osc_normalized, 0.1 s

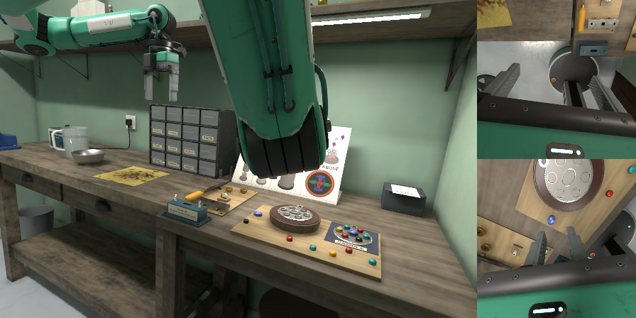R 607 -47 144, 0 0 -100, -65 -76 0, 32. L 477 279 328, 0 0 -100, 0 -100 0, 110. Base. Camera 5 -398 318, 77 60 -20, 62 -78 7

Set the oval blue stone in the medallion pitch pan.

[-0.005, 0.048, -0.130, 0.001, 0.012, -0.209, 0.41, 0.000, 0.000, 0.000, 0.000, 0.000, 0.000, -1.00, 0.000, 0.000, 0.000]
